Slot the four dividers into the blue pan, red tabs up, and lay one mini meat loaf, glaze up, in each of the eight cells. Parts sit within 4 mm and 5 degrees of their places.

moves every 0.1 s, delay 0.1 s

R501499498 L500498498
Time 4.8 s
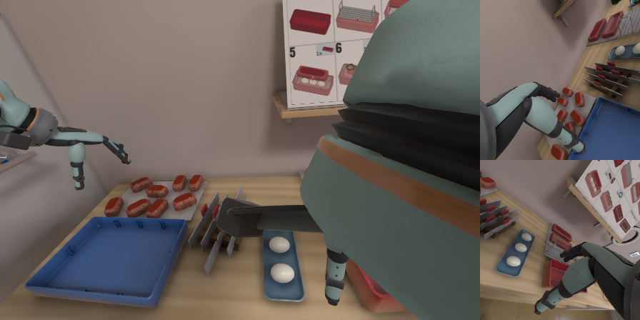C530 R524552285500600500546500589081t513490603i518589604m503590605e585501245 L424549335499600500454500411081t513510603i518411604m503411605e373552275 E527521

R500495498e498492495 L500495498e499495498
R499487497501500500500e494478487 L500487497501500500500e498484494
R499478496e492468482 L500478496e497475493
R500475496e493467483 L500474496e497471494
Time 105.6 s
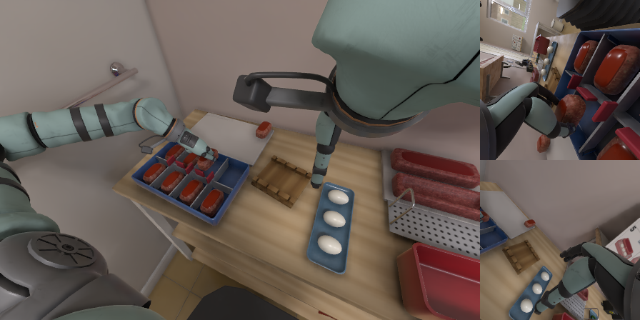C548 R527548296500600499544501590081t513490603i518589604m503590605e585489247 L470604350520591536412500548021t513485604i513440605m505463554e387546303 E526541

hold
L500506499500501500500
L500515500500502500500
L500519499
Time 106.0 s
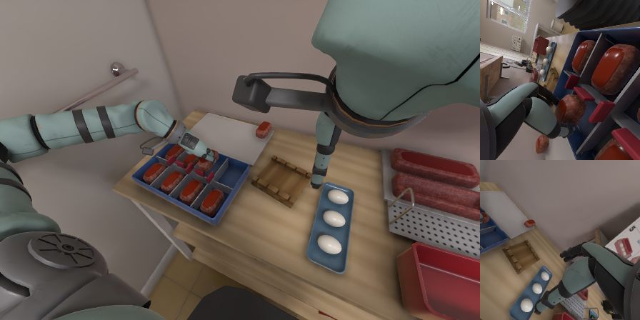C548 R527548296500600500544500590081t513490603i518589604m503590605e585489247 L470606350520591535413500549021t513485604i513440605m505463554e388547304 E526541

L501518499
L501514499
L500508498
L500503498
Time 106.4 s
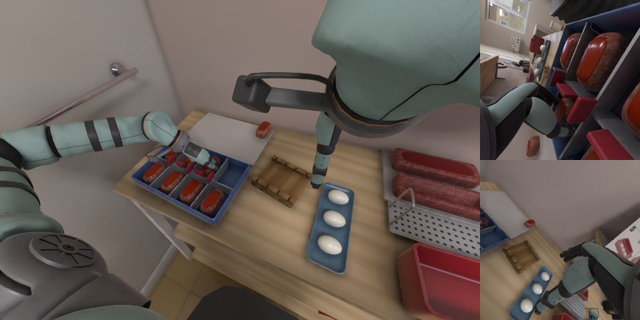C548 R527548296500600499544500590081t513490603i518589604m503590605e585489247 L470614350520591535413500550021t513485604i513440605m505463554e388553304 E526541

hold
hold
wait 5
L500499499t500497500i500503500
L500500499t500499500i500501500
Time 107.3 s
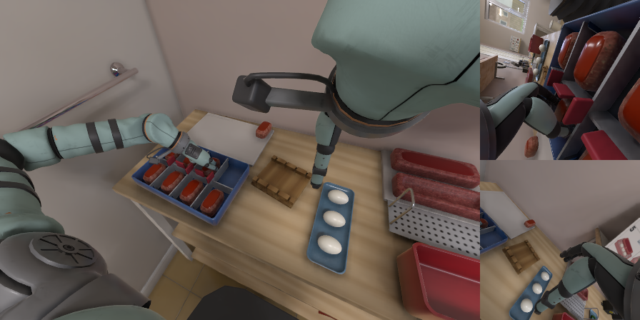C548 R527548296500600499544500590081t513490603i518589604m503590605e585489247 L470615350520591535413500550021t513485604i513439605m505463554e388553305 E526541

Lt500501500i500499500
L501497499t500502500i500499500
L500487499t500503500i500498500
L501475500t500503500i500497500
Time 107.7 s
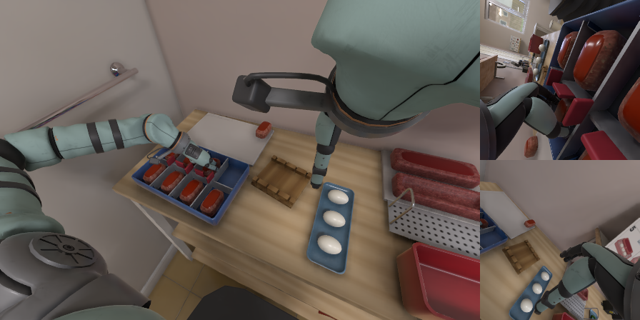C548 R527548296500600499544500590081t513490603i518589604m503590605e585489247 L470615350520591535413500549024t513487605i513438605m505463554e388554305 E526541

L507464504t500508500i500491500m500501503
L514460511i500490500m500500505
L528470525m500500505
L542483538500501500500m500500505
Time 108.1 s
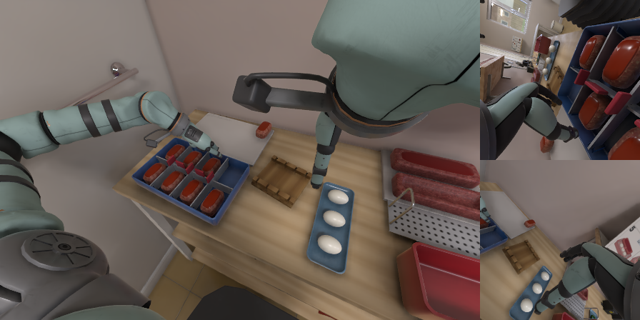C548 R527548296500600500544500590081t513490603i518589604m503590605e585490247 L474600355520591535413500549035t513494605i513429605m505463558e390549307 E526541

L549492545
L550496546
L550497544m500500501
L550499543502501500500
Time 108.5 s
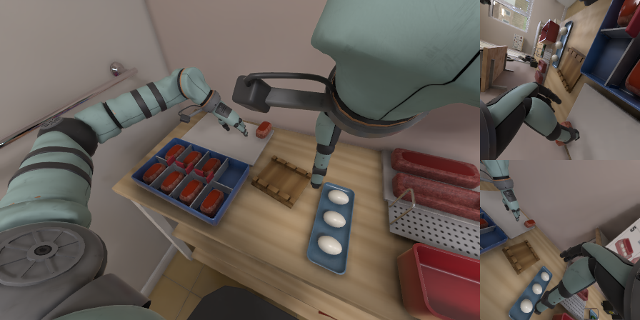C548 R526548296500600499544500590081t513490603i518589604m503590605e584489246 L498597376521592534414501551037t513495605i513427605m505464562e417560326 E526541

L547504541
L542509537
L530517526
L518522515
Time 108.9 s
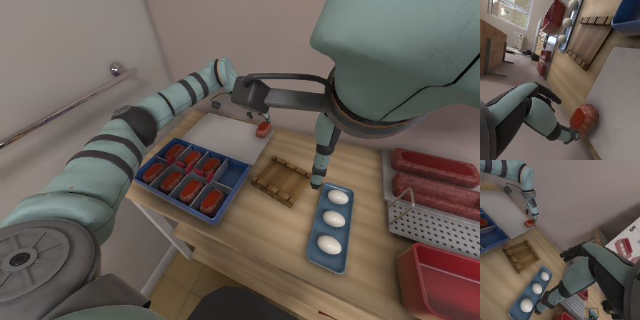C548 R526548296500600499544500590081t513490603i518589604m503590605e584489247 L514600392521592534415501552038t513495605i513427605m505464562e440560333 E526541

L508517507
L501510501
hold
L500500498
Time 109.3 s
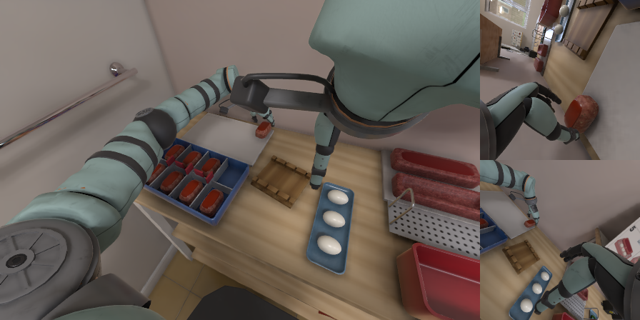C548 R526548296500600499544500590081t513490603i518589604m503590605e584489247 L517607395521591535414500551038t513495605i513427605m505464562e450563333 E526541

hold
hold
hold
L500508498t500496500i500504500
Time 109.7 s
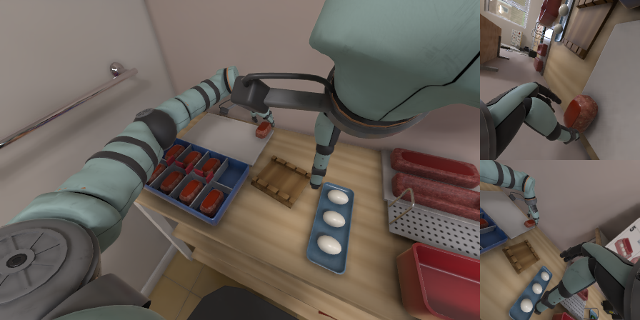C548 R526548296500600499544500590081t513490603i518589604m503590605e584489247 L517608395521591535414500551038t513495605i513427605m505464562e450563333 E526541

L500518498t500491500i500510500
L500515498t500489500i500512500
L500507498t500490500i500511500
Lt500498500i500501500
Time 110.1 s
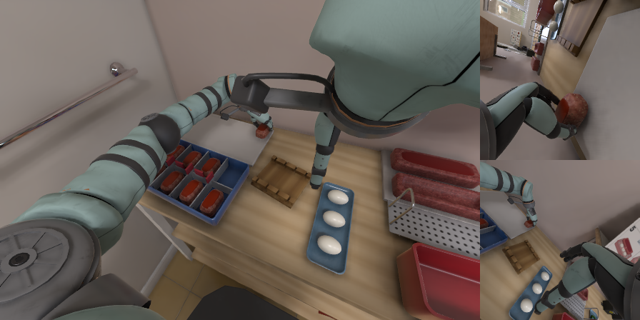C548 R526548296500600499544500590081t513490603i518589604m503590605e584489247 L517614395521591535414500551025t512487605i513436606m505464562e452566332 E526541

Li501504499
L500500498t501496499i501507499m500500497
L500498498
L500492498t501493499i500508499
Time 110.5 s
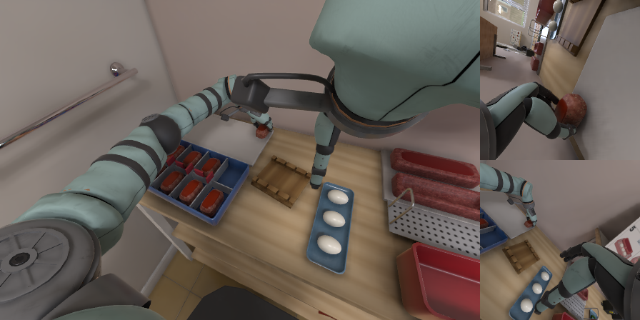C548 R526548296500600499544500590081t513490603i518589604m503590605e584489247 L517614395521591535414500551025t512488604i513437605m505463560e452566332 E526541

L500484498t501492499m500500497
L499473498
L498464495m500500497
L492461483i501507499m500500497
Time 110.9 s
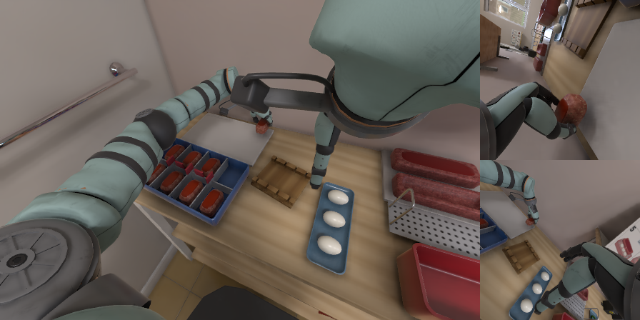C548 R526548296500600499544500590081t513490603i518589604m503590605e584489247 L517604394521591535414500551023t513486604i512438605m505463557e448561333 E526541

L484464469
L476477456
L471491448499499500500
L470497446e446504480
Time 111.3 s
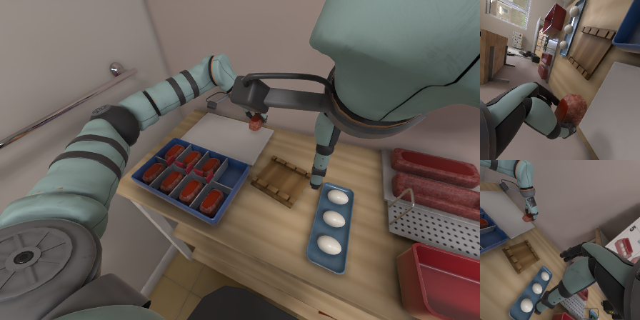C548 R526548296500600499544500590081t513490603i518589604m503590605e584489247 L509594380520591536414499551022t513486604i513439605m505463555e431558331 E526541

L471499446499499500500e451501478
L471499446
L471500446
L473503449499500500500
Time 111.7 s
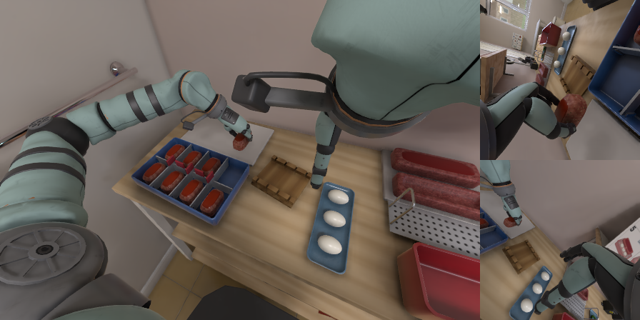C548 R526548296500600499544501590081t513490603i518589604m503590605e584489247 L496594357520591537413499549022t513486604i513440605m505463555e407557321 E526541

L476509455499499500500
L484515469
L492520484
L497516494
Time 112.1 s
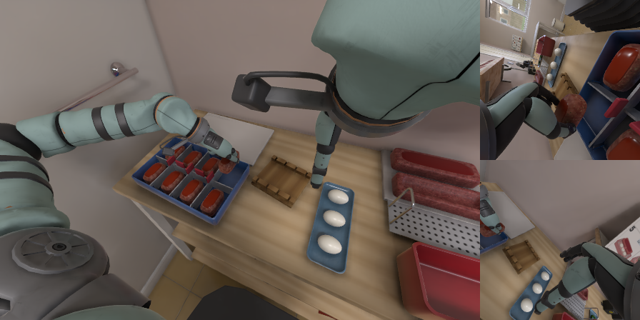C548 R527548296500600499544500590081t513490603i518589604m503590605e585489247 L487600342520591536412500548021t513486604i513440605m505463555e394552311 E526541

L500508497t499493499i501507499m500499500
L501502498
L500499498
hold
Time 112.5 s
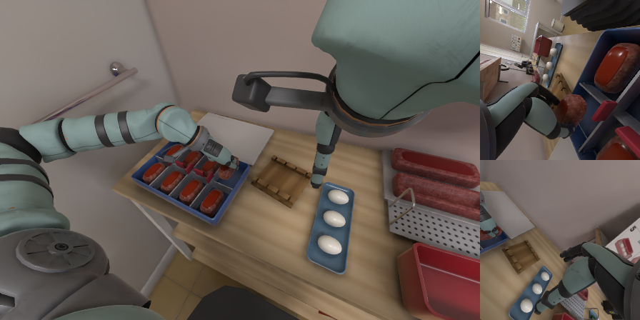C548 R526548296500600499544500590081t513490603i518589604m503590605e584489247 L487604341520591536412500548022t512485604i513440605m505463554e393554310 E526541

hold
L502506500
L503515500
L502519499
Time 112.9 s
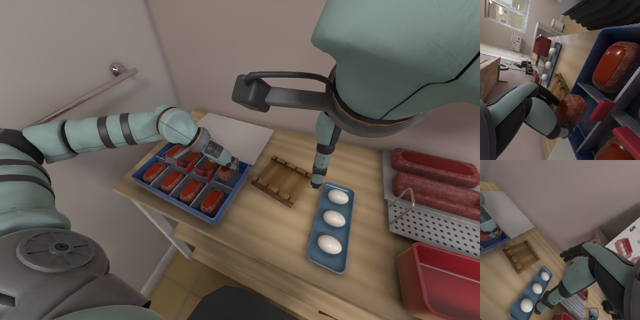C548 R526548296500600499544500590081t513490603i518589604m503590605e584489247 L487606341520591536413500548021t512485604i513440605m505463555e393555310 E526541

L500518499
L500514498
L500509498
hold
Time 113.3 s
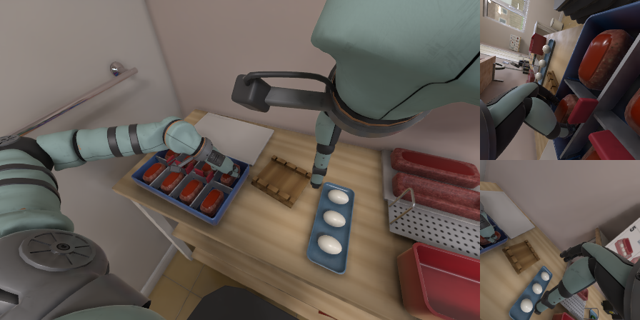C548 R526548296500600499544500590081t513490603i518589604m503590605e584489247 L487614341520591536413500548021t512485604i513440605m505463555e394559310 E526541

hold
hold
L500500499t500496500i500503500
L500501499t500501500i500500501
Li500499500
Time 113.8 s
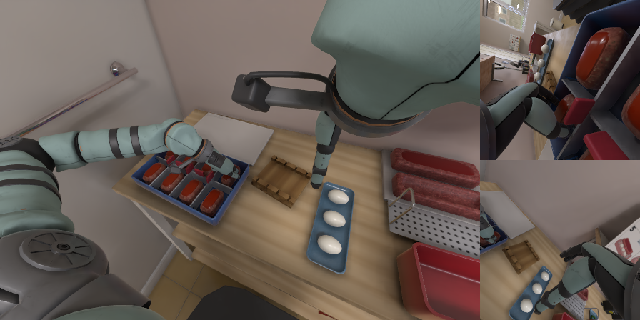C548 R526548296500600499544500590081t513490603i518589604m503590605e584489247 L487615341520591536412500548021t512485604i513440605m505463555e394560310 E526541

L501497499t500502500i500499500
L500490499t500503500i500498499
L500482499t500503500i500498500
L501473498t500508500i500490499m500501503
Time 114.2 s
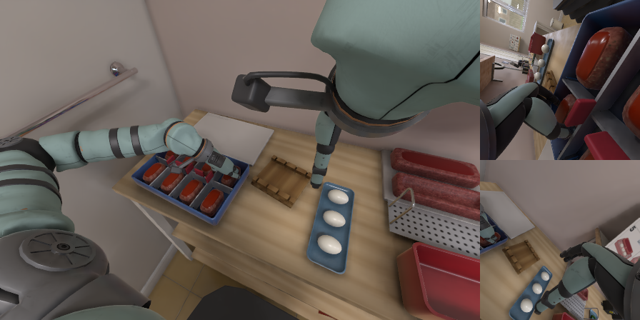C548 R526548296500600499544500590081t513490603i518589604m503590605e584489247 L487613341520591536412500548025t512488604i513437606m505463555e394558310 E526541

L501465498i500489500m500500505
L500459498i500492500m500500505
L498455498m500500504
L493454496m500500503
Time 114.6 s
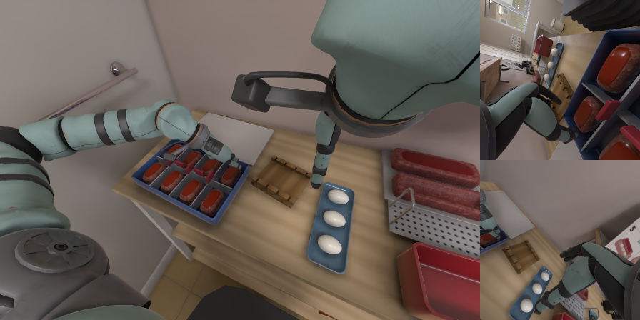C548 R526548296500600499544500590081t513490603i518589604m503590605e584489247 L487600341520591536412500548037t512494604i513427605m505463559e393552310 E526541

L488456494
L479467491
L471481488
L472491489
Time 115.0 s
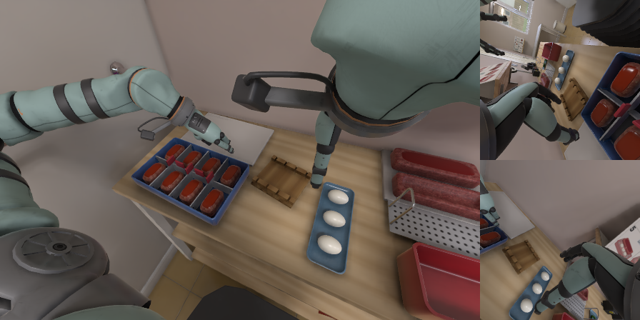C548 R526548296500600499544500590081t513490603i518589604m503590605e584489247 L481582339520591536412500548038t512495604i513427606m505463562e389539304 E526541

L478496491
L487498494
L494499496
L497499498
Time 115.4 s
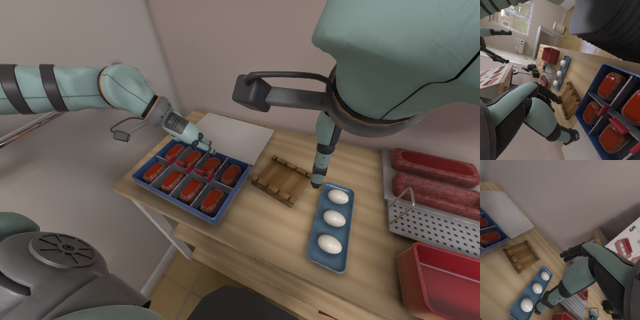C548 R527548296500600499544500590081t513490603i518589604m503590605e585490247 L471580336520591536412500548038t512495604i513427606m505463562e388519291 E526541

hold
hold
hold
hold
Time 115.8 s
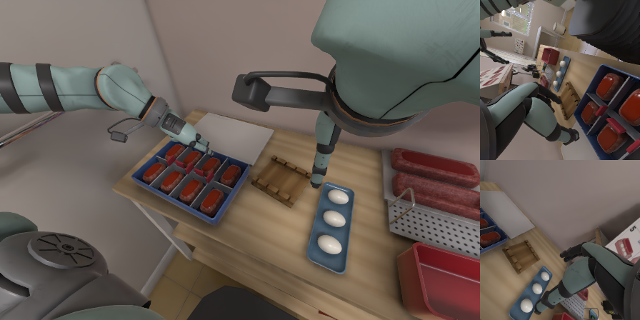C548 R526548296500600499544500590081t513490603i518589604m503590605e585489247 L471580336520591536412500548038t512495604i513427606m505463562e388519291 E526541

hold
hold
L500499498
hold
hold
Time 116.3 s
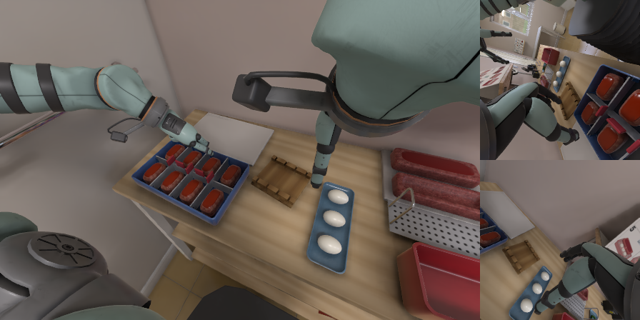C548 R527548296500600499544500590081t513490603i518589604m503590605e585489247 L471581336520591536412500548038t512495604i513427606m505463562e388519291 E526541

L501498498
hold
hold
hold
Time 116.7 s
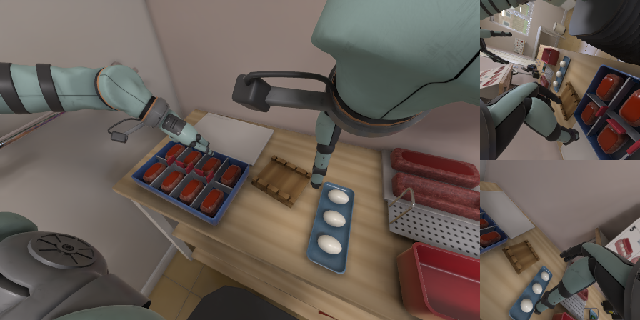C548 R527548296500600499544500590081t513490603i518589604m503590605e585489247 L471581335520591536412500548038t512495604i513427606m505463562e388519291 E526541

hold
hold
hold
hold
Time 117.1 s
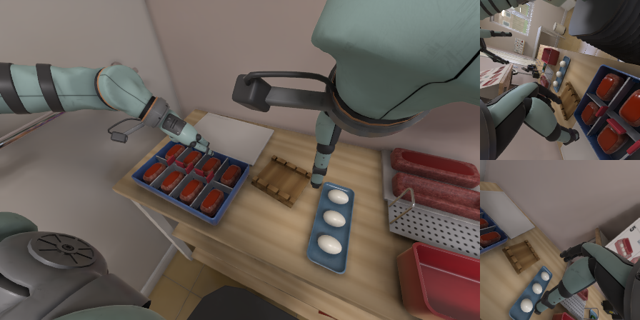C548 R527548296500600499544500590081t513490603i518589604m503590605e585489247 L471581335520591536412500548038t512495604i513427606m505463562e388519291 E526541

hold
hold
hold
hold
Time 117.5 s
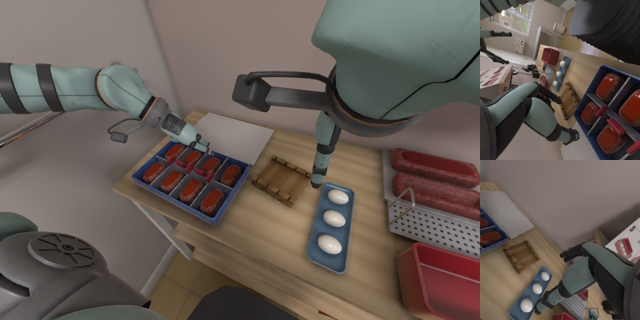C548 R527548296500600499544500590081t513490603i518589604m503590605e585489247 L471581335520591536412500548038t512495604i513427606m505463562e388519291 E526541

done
